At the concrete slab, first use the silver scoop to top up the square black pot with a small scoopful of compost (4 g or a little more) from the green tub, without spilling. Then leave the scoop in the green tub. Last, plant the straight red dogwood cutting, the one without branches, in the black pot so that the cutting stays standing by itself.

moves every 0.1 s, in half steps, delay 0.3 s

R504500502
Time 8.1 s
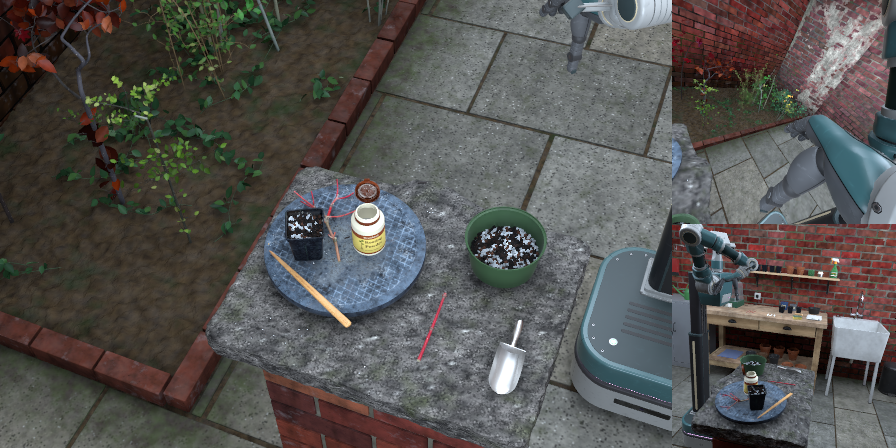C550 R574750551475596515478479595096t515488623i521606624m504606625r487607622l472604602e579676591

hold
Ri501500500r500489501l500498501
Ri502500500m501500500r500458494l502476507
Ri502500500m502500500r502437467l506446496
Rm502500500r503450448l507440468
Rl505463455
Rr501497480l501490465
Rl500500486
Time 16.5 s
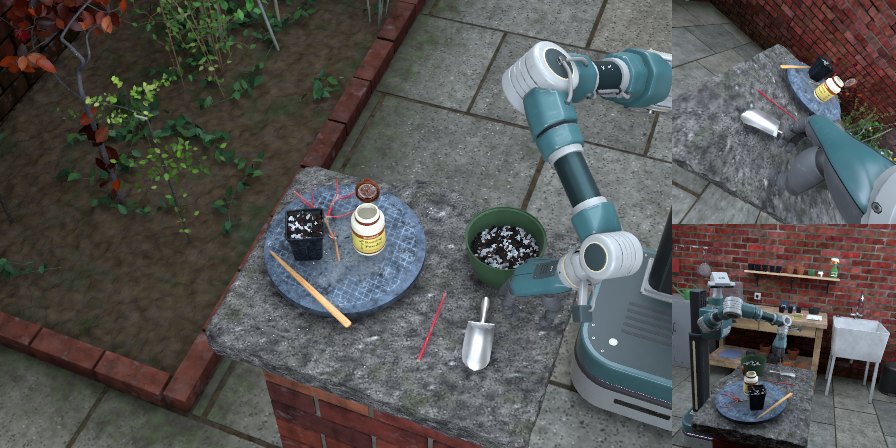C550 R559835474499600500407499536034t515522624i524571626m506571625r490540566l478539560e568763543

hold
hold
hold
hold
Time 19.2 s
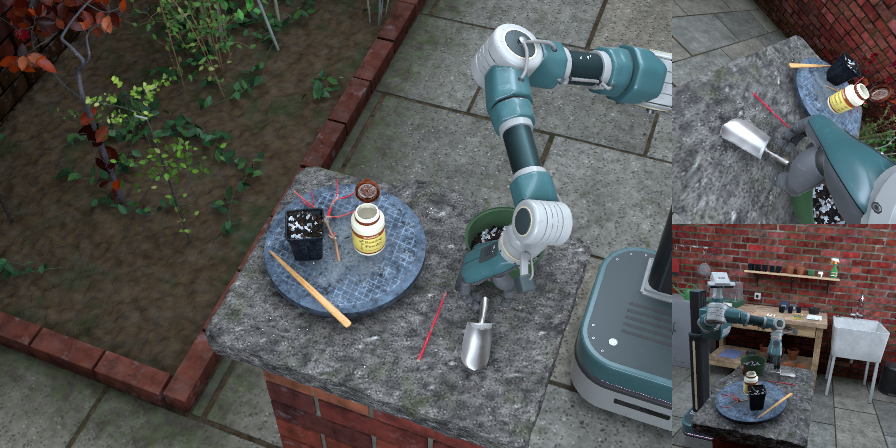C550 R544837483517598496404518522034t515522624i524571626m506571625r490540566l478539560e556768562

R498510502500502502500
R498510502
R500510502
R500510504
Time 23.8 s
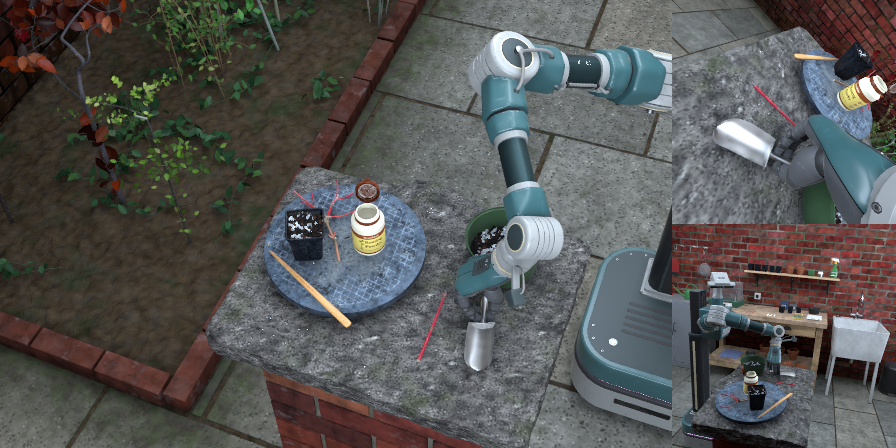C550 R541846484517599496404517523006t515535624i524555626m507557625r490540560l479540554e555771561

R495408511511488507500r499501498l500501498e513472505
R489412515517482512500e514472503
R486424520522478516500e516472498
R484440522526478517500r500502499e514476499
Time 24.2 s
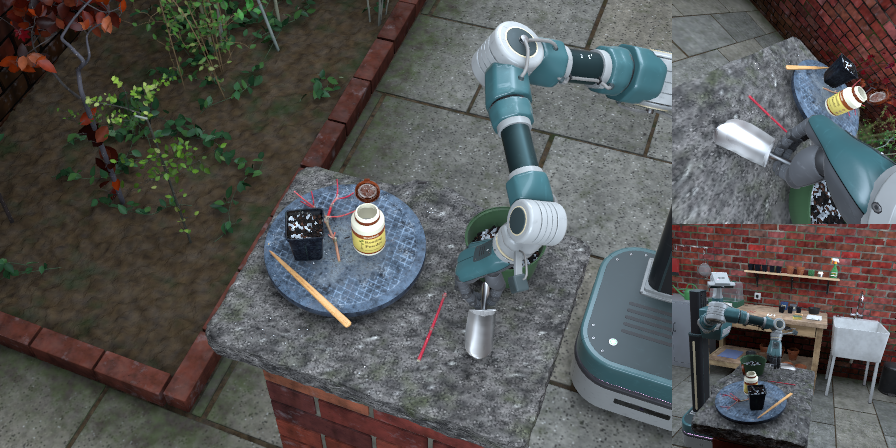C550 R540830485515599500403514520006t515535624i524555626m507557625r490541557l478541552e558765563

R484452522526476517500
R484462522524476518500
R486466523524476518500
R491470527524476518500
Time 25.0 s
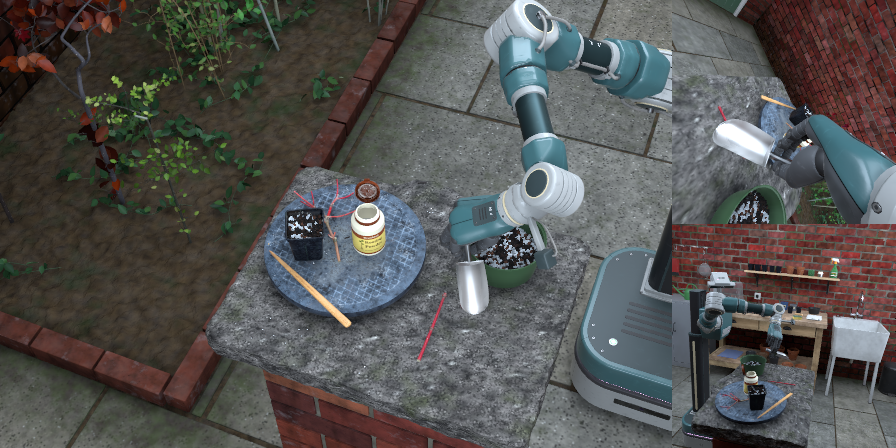C550 R533810495486593534401490487006t515535624i524555626m507557625r490543556l478542551e563756565

R512484543526476516500
R519488548526476516500e498496538
R523492552525476514500e496498541
R528496556525476514500e496498543
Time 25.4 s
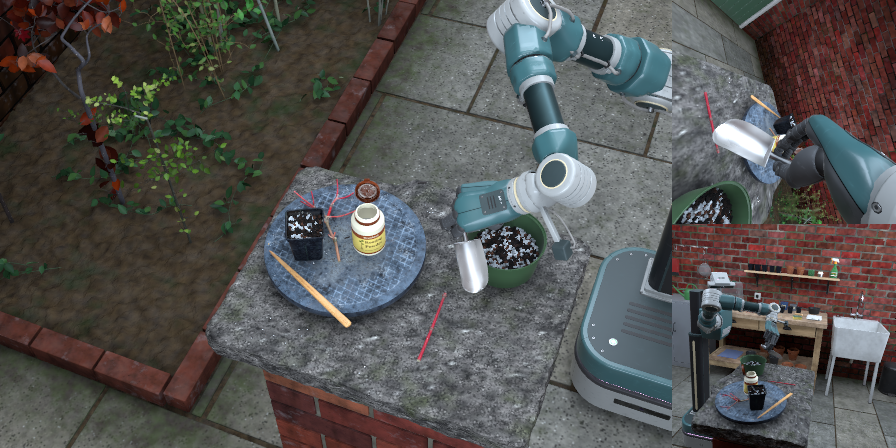C550 R533806503469583547407483468006t515535624i524555626m507557625r490543556l478542551e564753571

R532496557527478513500e498498542
R534498557527478513500e506492542
R534500555525478512500e518478540
R531500549521482510500e518478536
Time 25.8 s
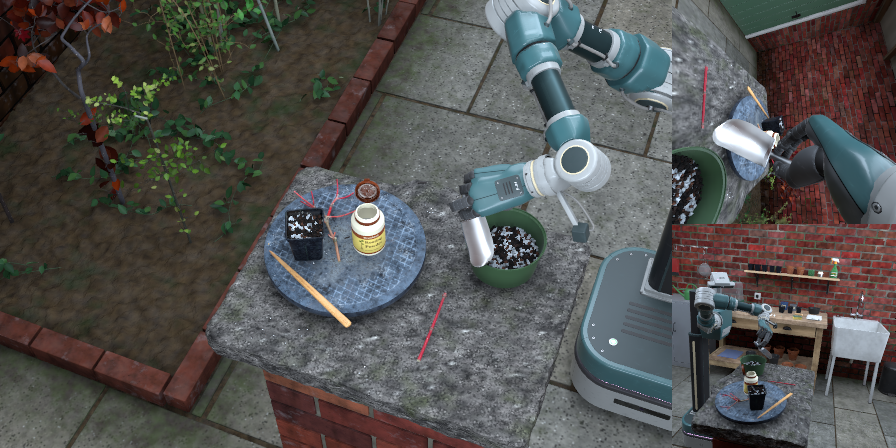C550 R537805513454571553415482451006t515535624i524555626m507557625r490543556l478542551e563752580

R526498540517486508500t503518493
R517500528513490507500
R512500519508494503500
R507500509504498502500
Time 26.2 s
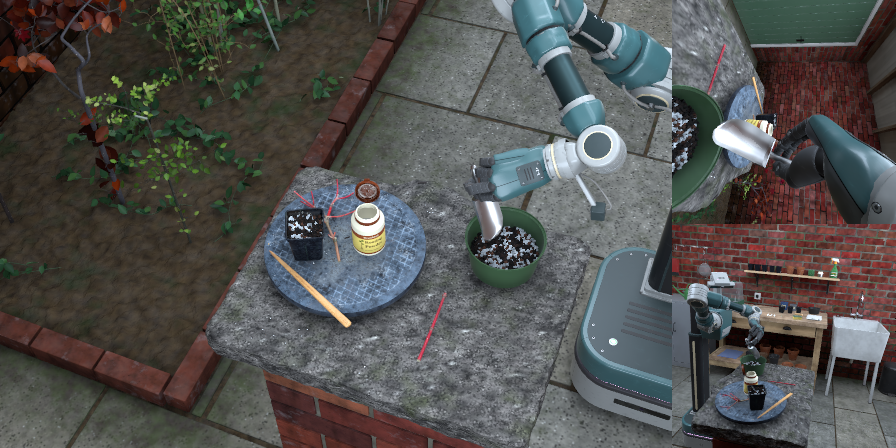C550 R542804524441558556424485437006t515535624i524555626m507557625r490543556l478542551e567748587

hold
hold
R506508499504498502500
R508522499506496503500
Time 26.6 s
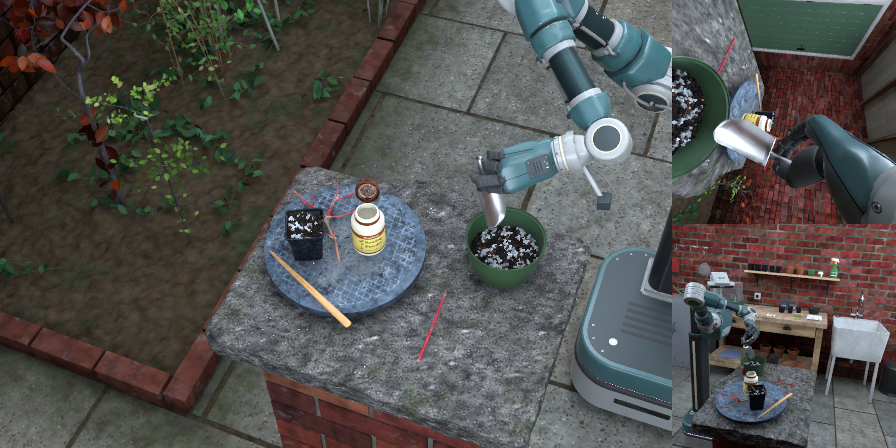C550 R544804527438554557427487433006t516535624i524555626m507557625r490543556l478542551e567748589

R512540497511492507500
R514552495513492507500
R514556495511492507500
R512552495509494505500e490514457
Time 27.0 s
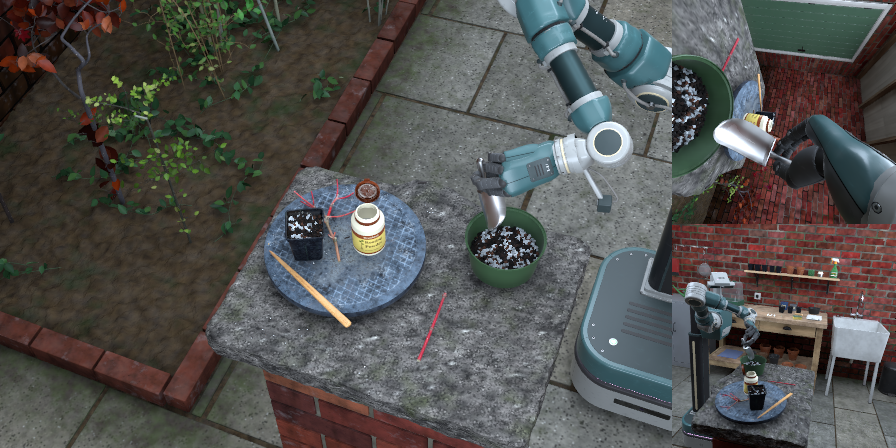C550 R544807527436551557429488431006t516535624i524555626m507557625r490543556l478542551e567748585

R508542497502496502500
R506534497496498498500
R506524499489500493500
R506518499485500487500
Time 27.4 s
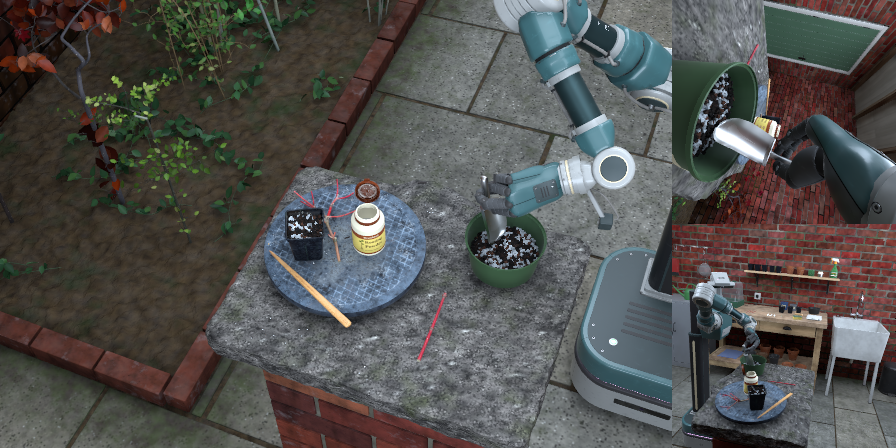C550 R546818526431544558433490427006t516535624i524555626m507557625r490543556l478542551e566750575

R504512500478500482500
R500510502474500481500
R498508504472500479500
R499506506470500477500
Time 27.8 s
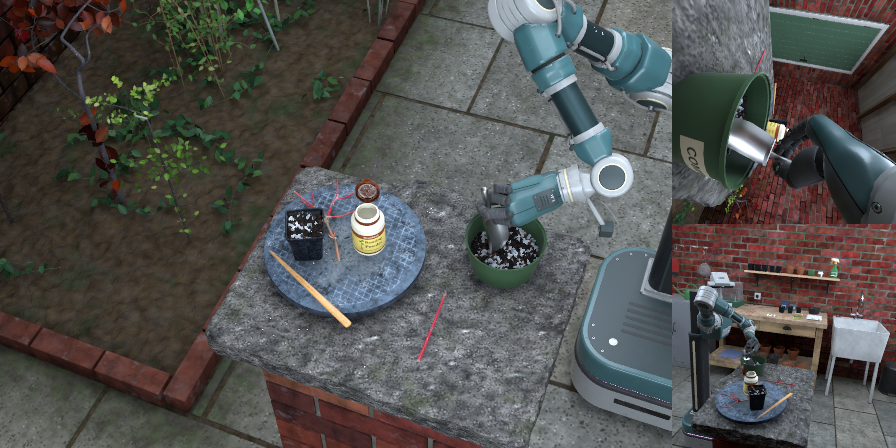C550 R547824525434555552432488428006t516535624i524555626m507557625r490543556l478542551e563753579

R497500508470500477500
R495492511470500477500e473580593
R491482515470500477500
R490474517470500479500
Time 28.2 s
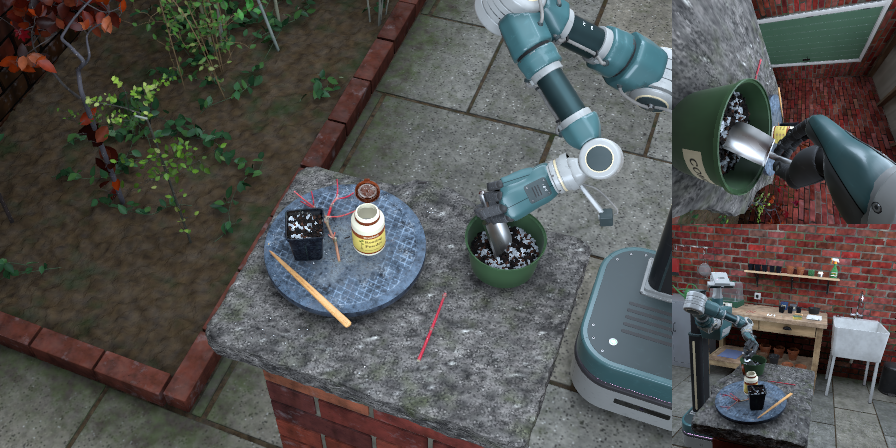C550 R546826526445574539430484431006t516535624i524556626m507557625r490543556l478542551e558762594

R492468517472500481500e474666563
R493466513476498482500t503516495i498489496m499492497e473704515
R491466513478500482500e482696484
R491468515480502486500e498634476
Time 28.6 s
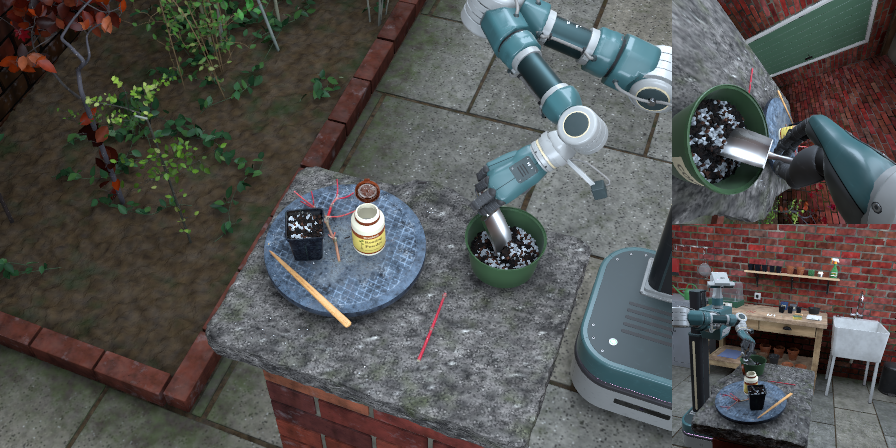C550 R545822528458588521427481434005t516536623i524556626m507557625r490543556l478542551e553786611

R494470517485502489500e505570489
R497478512491500493500e504536500
R499486508495500494500e502520502
R500494502498500498500
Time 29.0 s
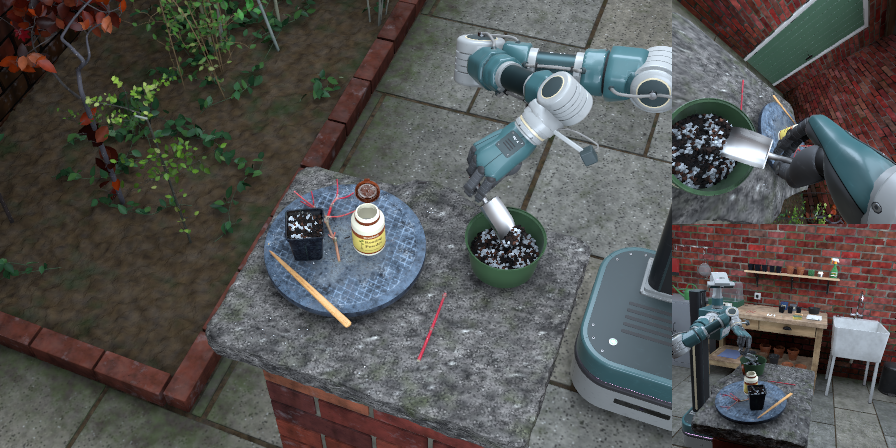C550 R543816530467594508425480437005t515535624i524555626m507557625r490543556l478542551e551814609

hold
R504498500
hold
hold
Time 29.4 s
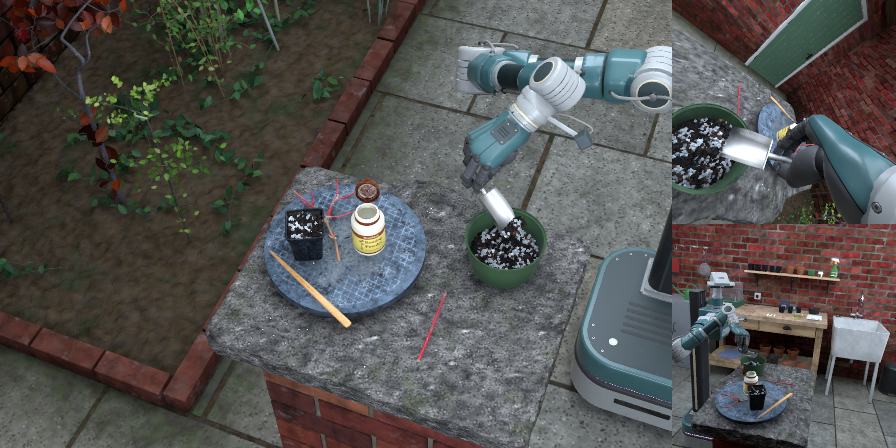C550 R543814531470595506425480437005t515535624i524555626m506557625r490543556l478542551e552816609

hold
R504496498
hold
hold
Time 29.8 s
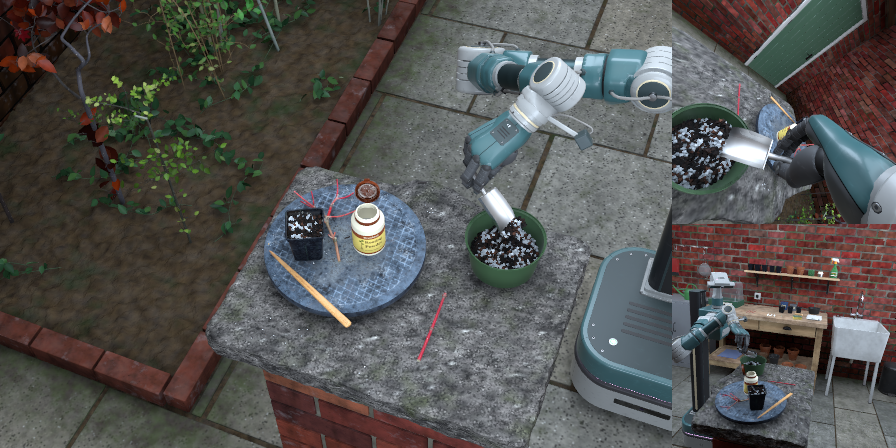C550 R543814531470595506425480437005t515535624i524555626m506557625r490543556l478542551e552816609

hold
R492492503498502500500
R480486504498502498500
R464476504498504496500
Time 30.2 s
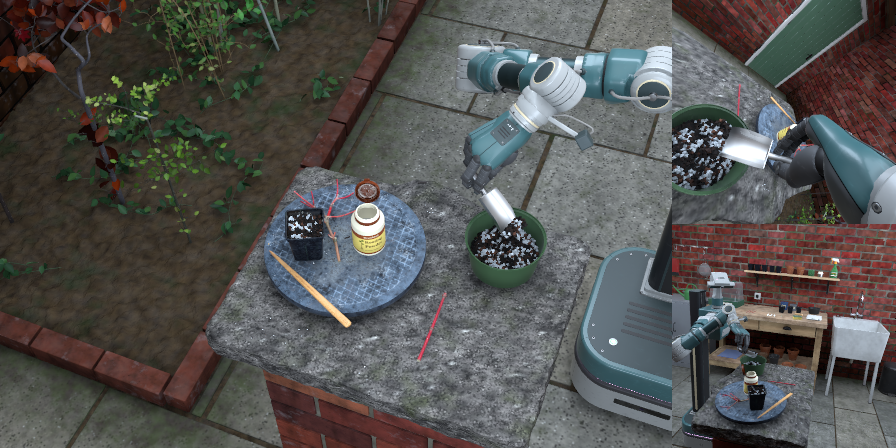C550 R543814530470595506425480437006t515535624i524555626m506557625r490543556l478542551e552815609

R450468505498504496500t504517494i498490496
R432458507496506496500
R419452510495506494500
R409446511495506492500
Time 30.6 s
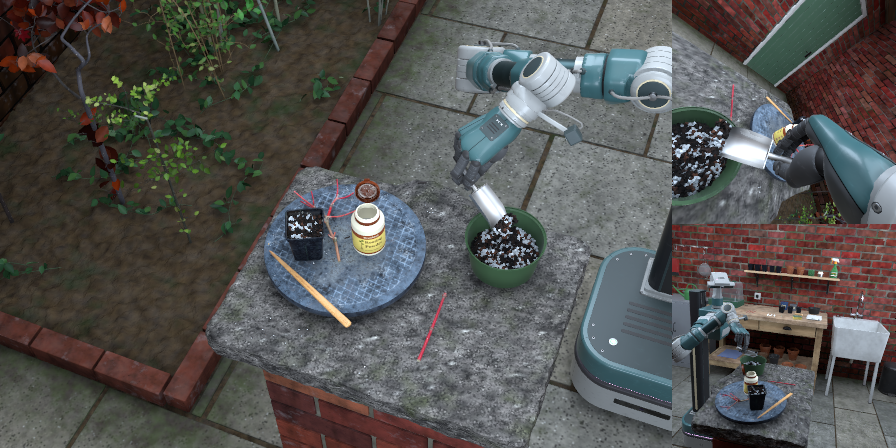C550 R536810531472596505423481440006t516535624i524555626m506557625r490543556l478542551e552815609

R406444509495506492500
R406446509495508494500
R406448509495508494500
R403454512496508496500
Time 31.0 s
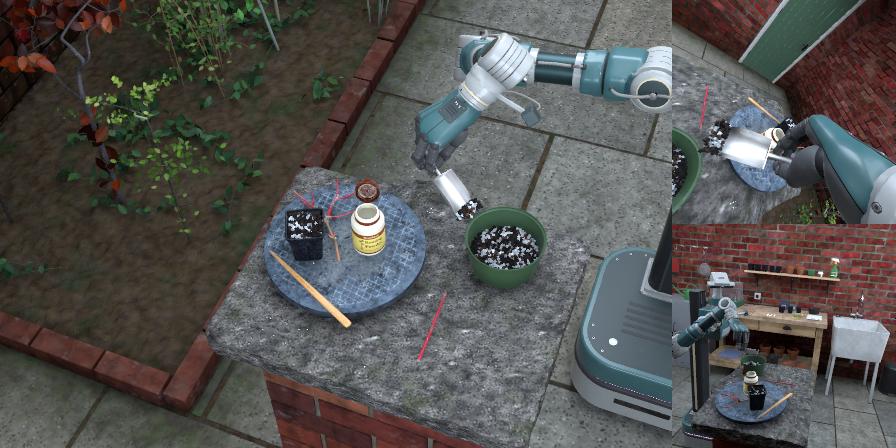C550 R517800533478597504419483444005t516535624i525555626m506556625r490543556l478542551e551807610

R401460512498510496500
R399470514502510498500
R397478514504512502500
R395494517507512505500
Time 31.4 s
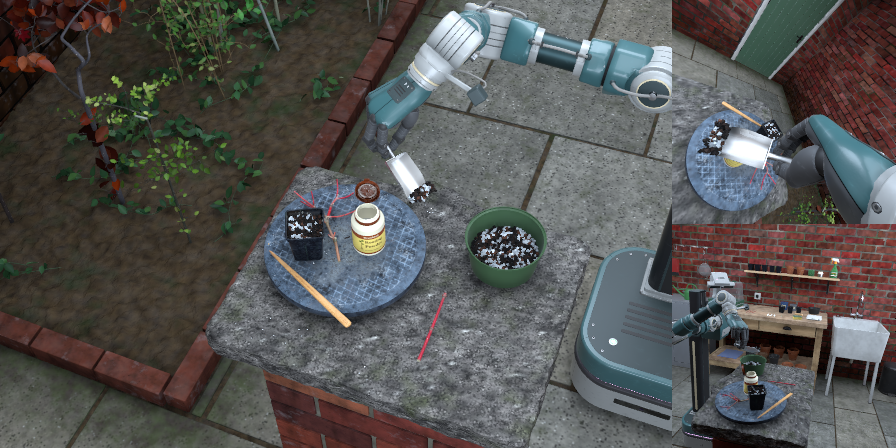C550 R494790536482598503414486450005t516535624i525555626m506556625r490543556l478542551e553789612

R397508516511512507500e499454452
R403524518515512509500e495468446
R409532519517514510500e492478442
R423532518515512509500
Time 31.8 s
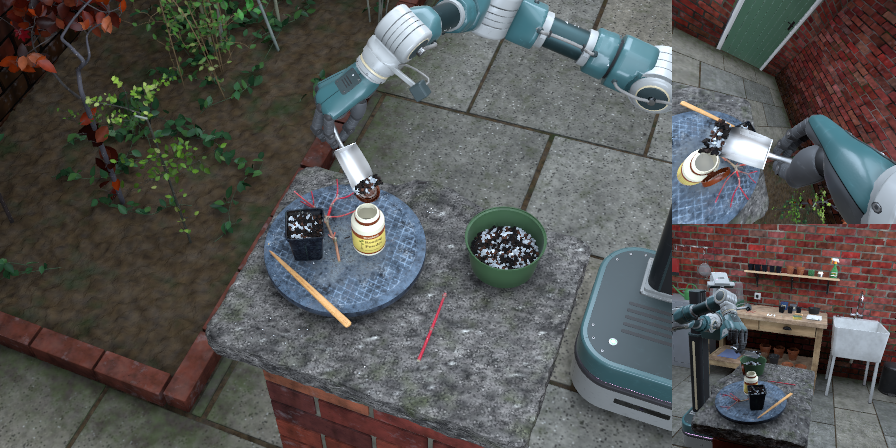C550 R475789540481598510411487456005t516535624i525555626m506556625r490543556l478542551e555775606

R439528514513510509500
R459520510509506507500
R475512509507504505500
R488504505
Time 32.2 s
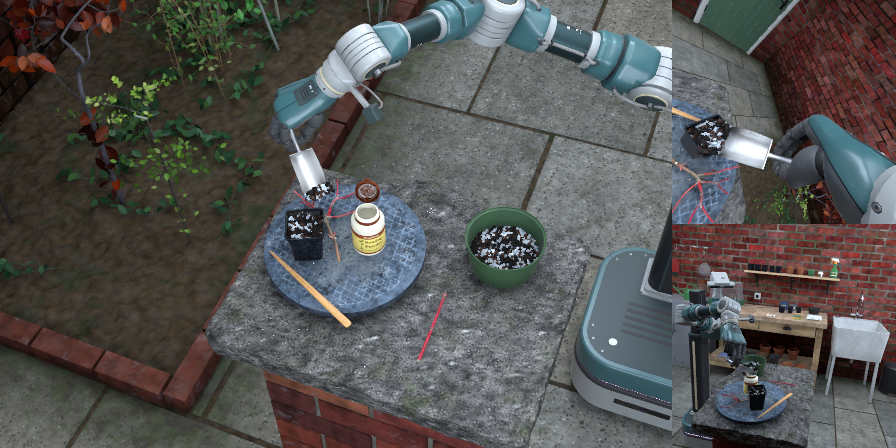C550 R458795544477595522408487462005t516535624i525555626m506556625r490543556l478542551e554770595

hold
hold
hold
hold
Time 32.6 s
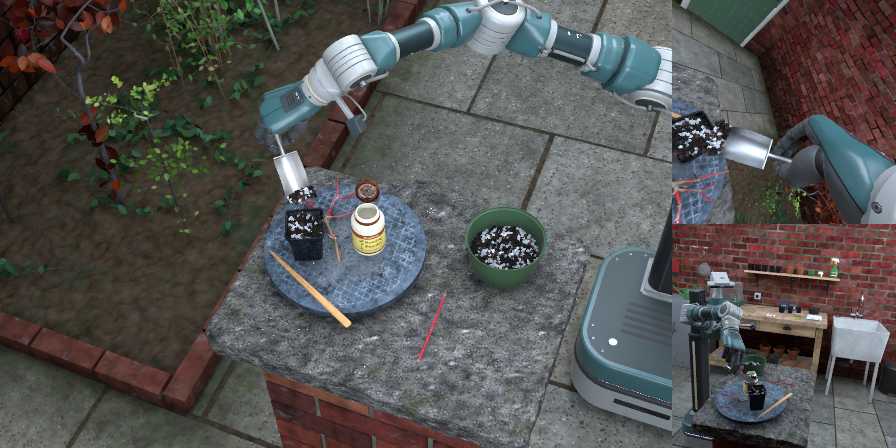C550 R454796545476594525408486463005t516535624i525555626m506556625r490543556l478542551e553770591

R504500502
R506500503
R506500503
hold
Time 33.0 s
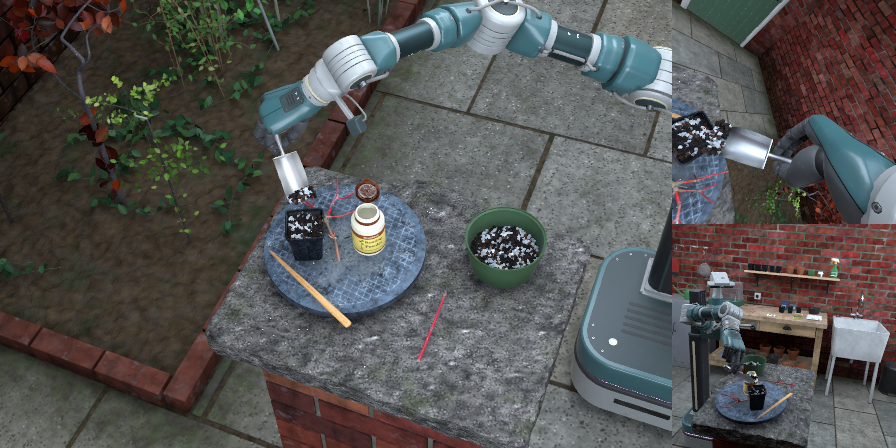C550 R454796545476594525408486463005t516535624i525555626m506556625r490543556l478542551e553770591

R504500502
hold
hold
R506498499504500502500
R508498495508500503500
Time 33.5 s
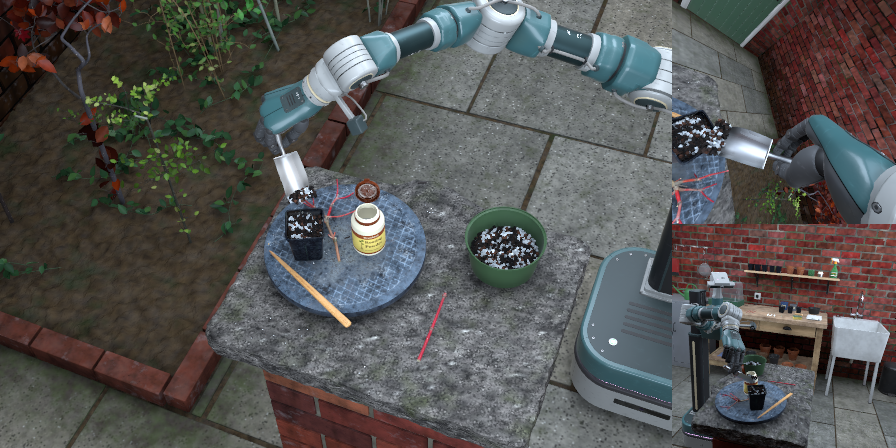C550 R454797545476594525408486463005t516535624i525555626m506556625r490543556l478542551e553771592

R509496487515500507500
R508496483521500510500
R510496479529500513500
R512498477534500515500t505517494
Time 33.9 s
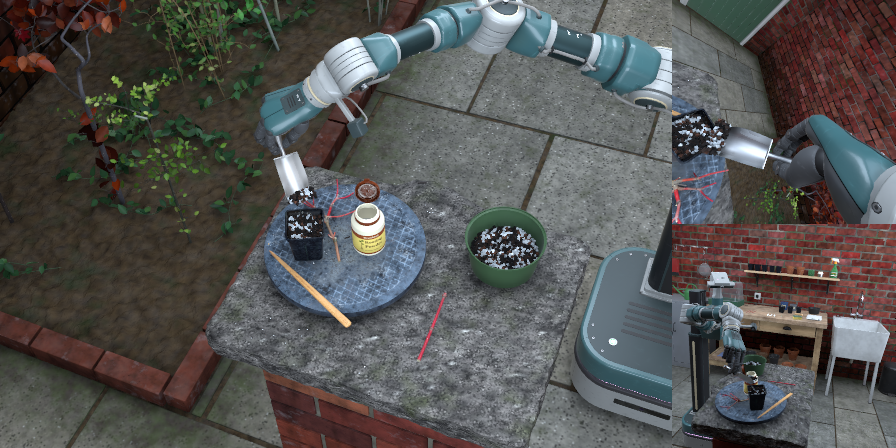C550 R454797544474592529408486462005t516535624i525555626m506556625r490543556l478542551e554769590

R512498475536500516500
R511498473536500516500
R513498471538500516500
R513500471538500516500
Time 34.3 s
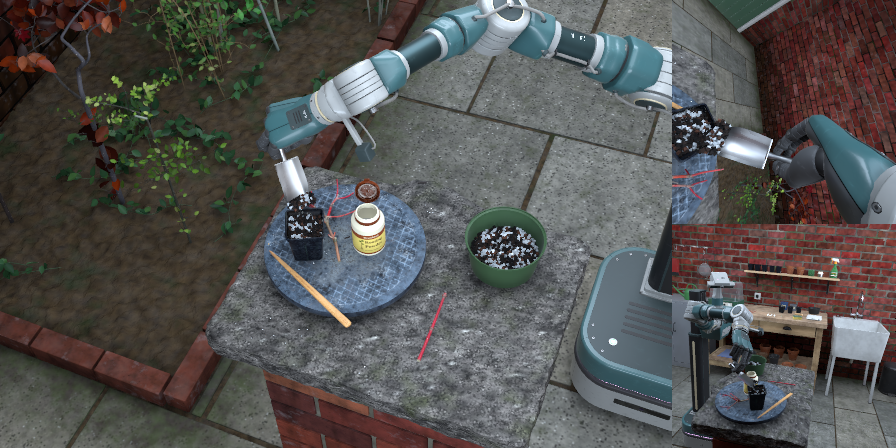C550 R455796540466582547410486459005t517535624i525555626m506556625r490543556l478542551e555765583

R515500470538500516500e505502447
R515502470536500516500
R517504468536500516500
R519504468538500518500
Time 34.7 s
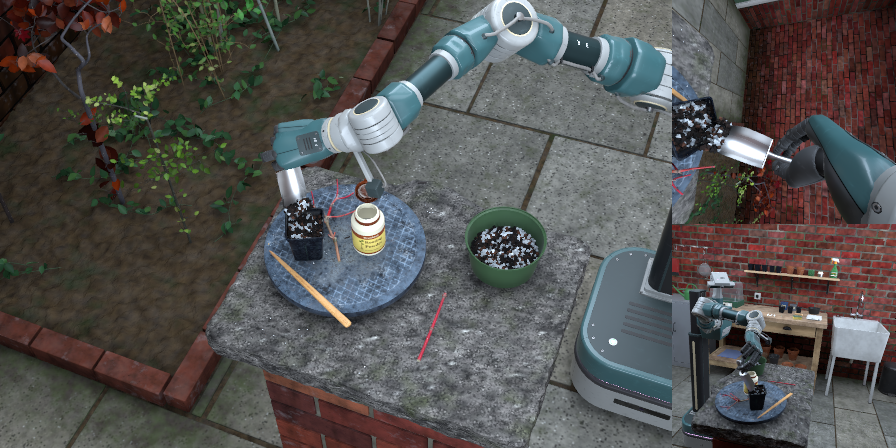C550 R457795534457559569411488455005t517535624i525555626m506556625r490543556l478542551e557763573

R519504466538500516500
R519506466538502516500
R519508466536502516500
R519510466536500516500
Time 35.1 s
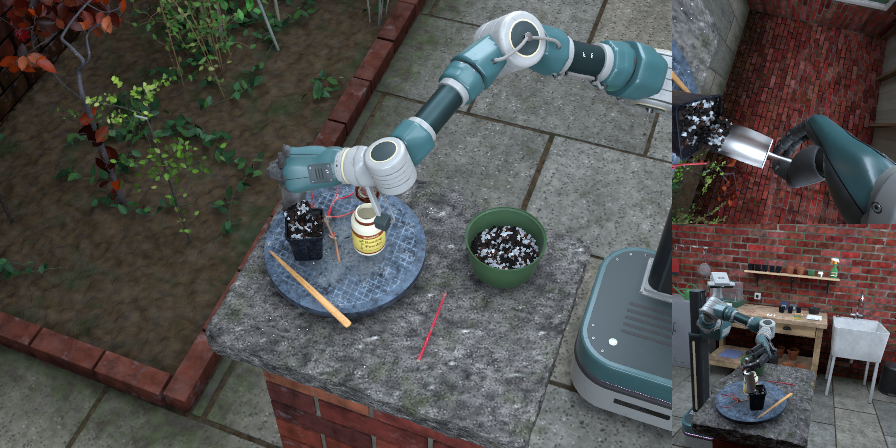C550 R459795528452536580413489452005t517535624i525555626m506556625r490543556l478542551e559763562

R519508468536500516500
R519508468536500515500
R517508472531500513500t503517494i497489495
R514506478525500512500e499534472
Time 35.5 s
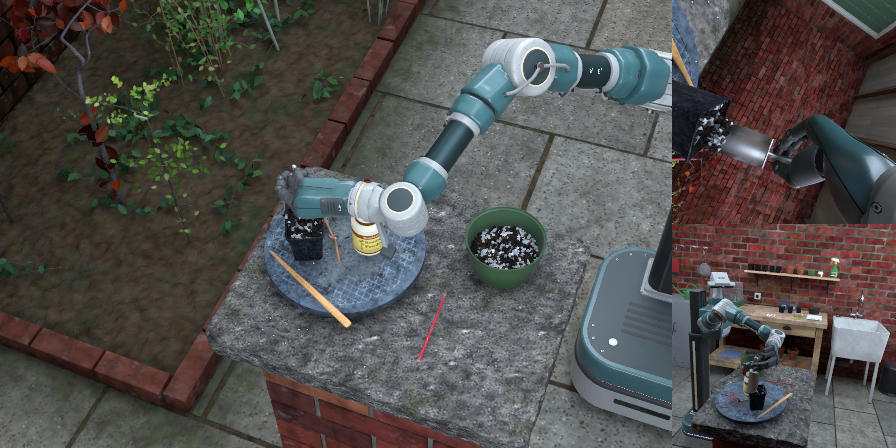C550 R462796521449509586414492450005t517535624i525555626m506556625r490543556l478542551e562767550

R511504487519500508500e493532487
R507502493513500505500e491526493
hold
hold
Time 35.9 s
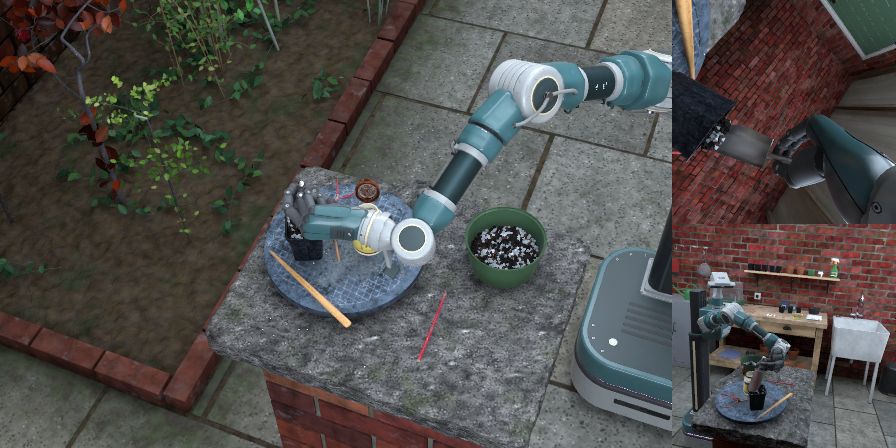C550 R465797515450485585414495449005t517535624i525555625m506556625r490543556l478542551e562772544

hold
hold
hold
hold
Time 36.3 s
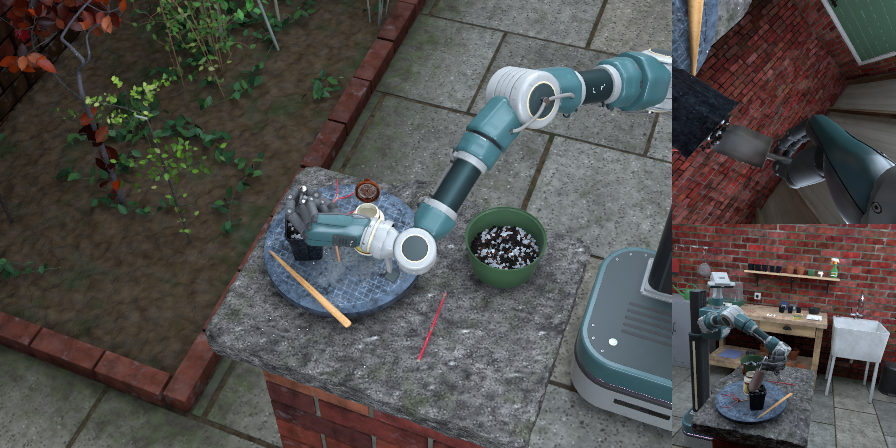C550 R465797514450483585414496448005t517535624i525555625m506556625r490543556l478542551e562773544

R502496502
hold
hold
hold
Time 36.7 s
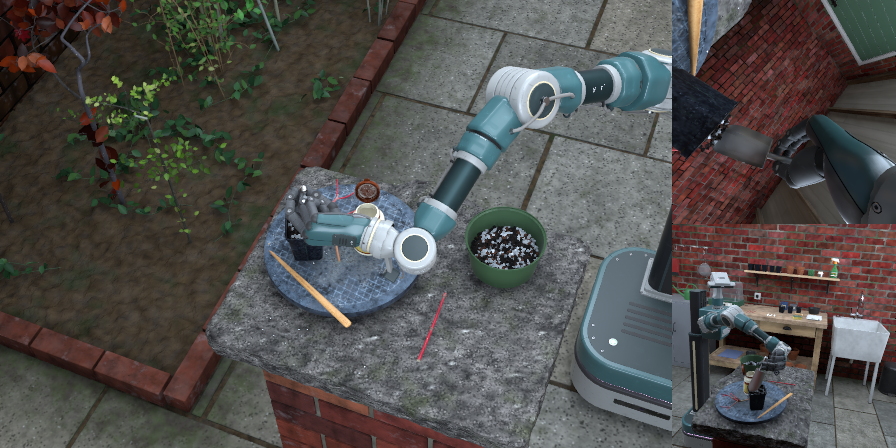C550 R465797514450483585414496448005t517535624i525555625m506556625r490543556l478542551e562773544

hold
hold
hold
hold
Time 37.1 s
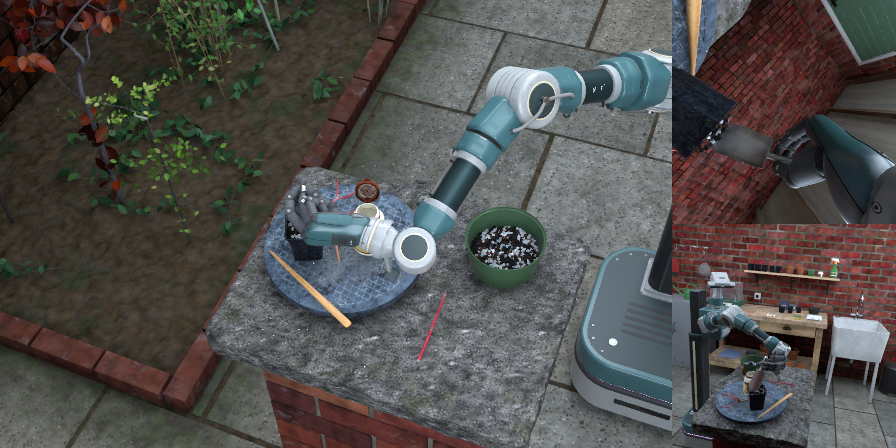C550 R465797514450483585414496448005t517535624i525555625m506556625r490543556l478542551e562773544

hold
hold
hold
hold
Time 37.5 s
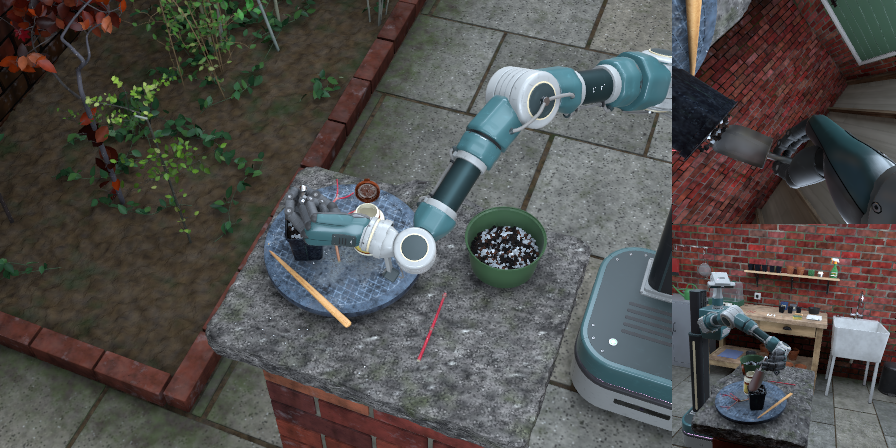C550 R465797514450483585414496448005t517535624i525555625m506556625r490543556l478542551e562773544

hold
hold
hold
hold
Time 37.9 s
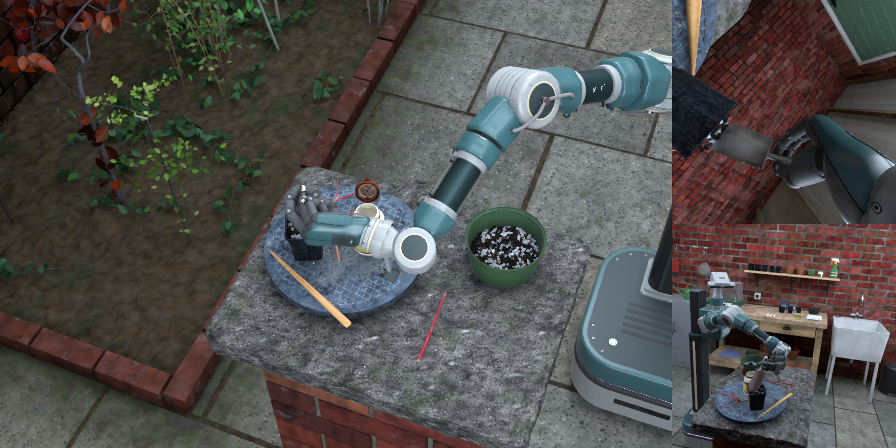C550 R465797514450483585414496448005t517535624i525555625m506556625r490543556l478542551e562773544

hold
hold
hold
hold
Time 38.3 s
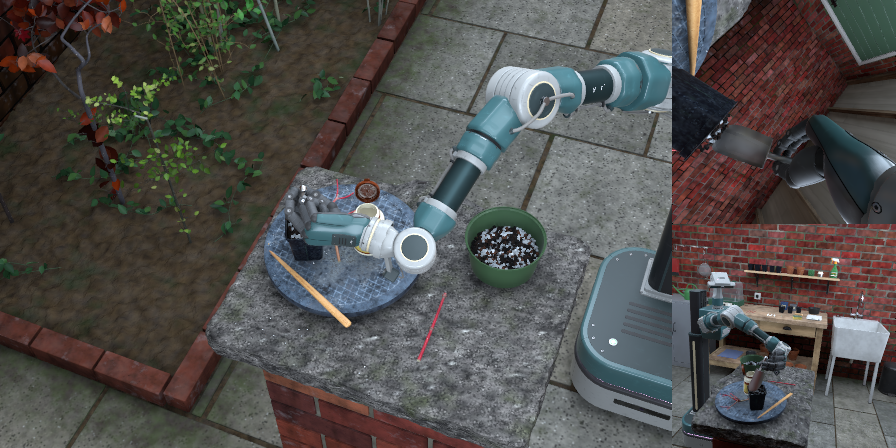C550 R465797514450483585414496448005t517535624i525555625m506556625r490543556l478542551e562773544

Rt502517494i497490496
hold
hold
hold
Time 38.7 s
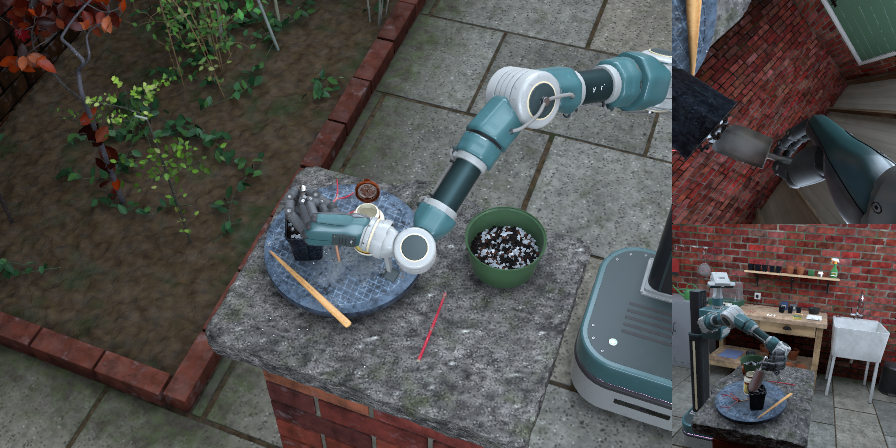C550 R465797514450483585414496448005t517535624i525555625m506556625r490543556l478542551e562773544

hold
hold
R503494506496500498500
R501490508492500497500
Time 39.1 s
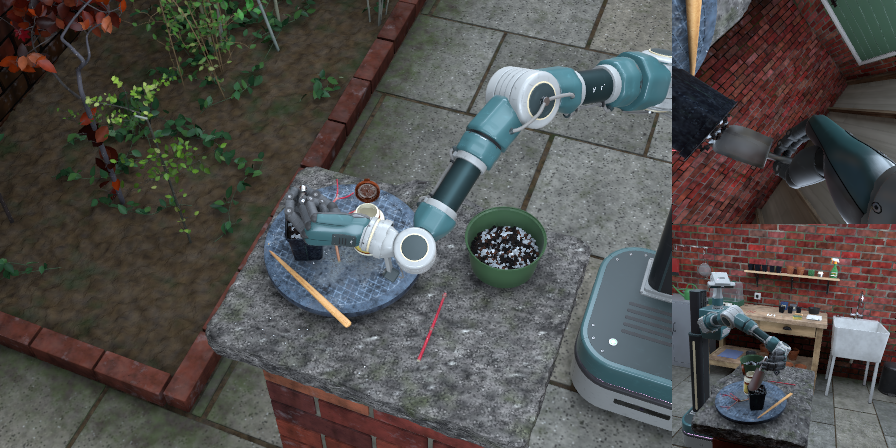C550 R465797514450483585414496448005t516535624i524555625m506556625r490543556l478542551e562773544

R497486514485500493500
R496482519481500490500
R492474525475500488500
R491470529470500485500
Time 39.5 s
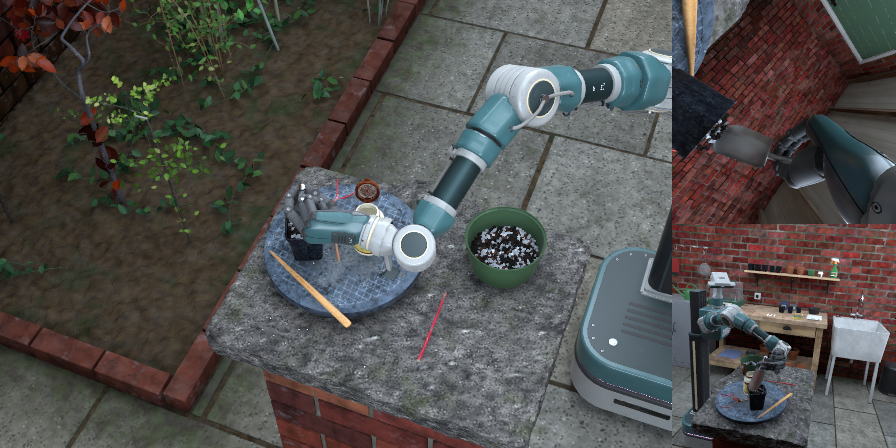C550 R464796516449489586414495449005t516535624i524555625m506556625r490543556l478542551e562771545

R489468531468500483500
R487466531466498483500
R491468531464500484500
R495470531464500484500
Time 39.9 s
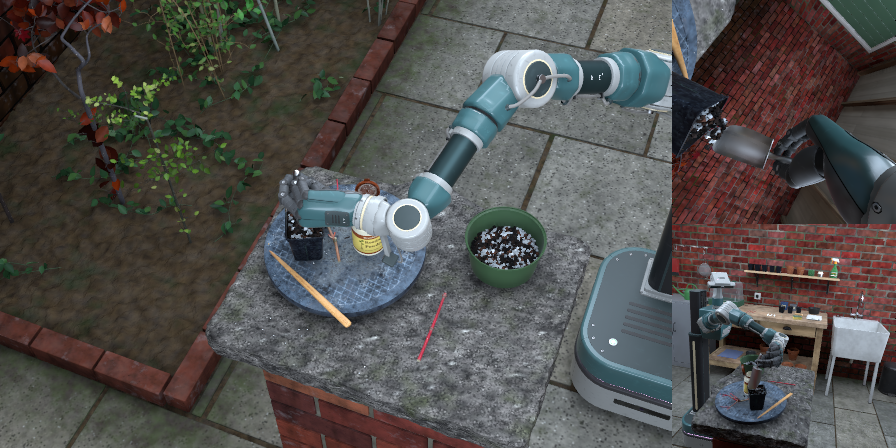C550 R462792520450508586414494450005t516535624i524555625m506556625r490543556l478542551e560766553

R501472528466500483500
R507474525466502483500
R516476520466504483500
R526480516464504484500
